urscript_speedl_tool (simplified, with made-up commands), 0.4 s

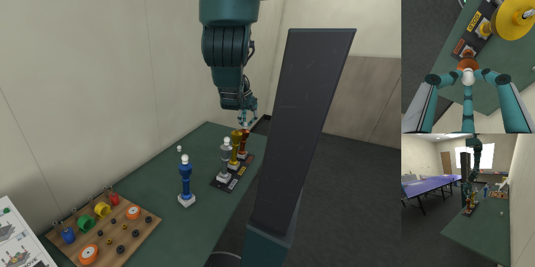R 259 453 983, -1 100 1, -88 -1 47, 24, tips 0 -20 153, 18 11 152, -18 10 153. Base. Camera 697, 0 47 88, 100 -1 0

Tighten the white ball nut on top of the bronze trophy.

speedl(in_tool([0.000, 0.000, -0.034, 0.01, -0.01, -0.87]), a=5)
rq_move(222)
set_thumb([0.000, -0.013, 0.002])
set_index([0.006, 0.002, 0.004])
set_middle([-0.016, 0.009, 0.002])
set_base([0.000, 0.000, 0.000])
